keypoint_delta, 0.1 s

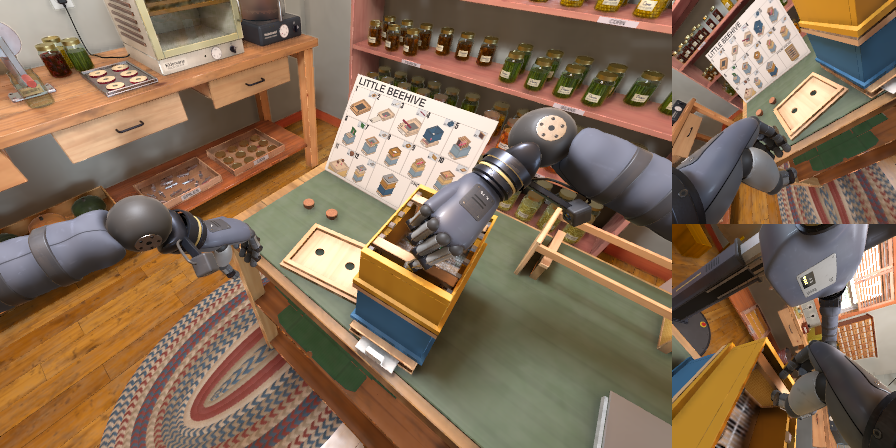R 120 363 279, -48 87 13, -55 -19 -82, 11, tips 16 29 124, 15 64 126, 7 45 63, -10 43 57, -22 42 52. L -179 484 352, 0 100 0, -62 0 -78, 24, tips 15 -27 124, 21 -66 125, 4 -66 125, -12 -67 122, -28 -68 109. Base. Camera 1418, 0 72 69, 100 0 0

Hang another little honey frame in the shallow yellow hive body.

R503489496511502510503503504t500498500i500504500m500500502r500500502l500500501 L500500500503500504497500496t500500500r500500500l500500500 B500500500
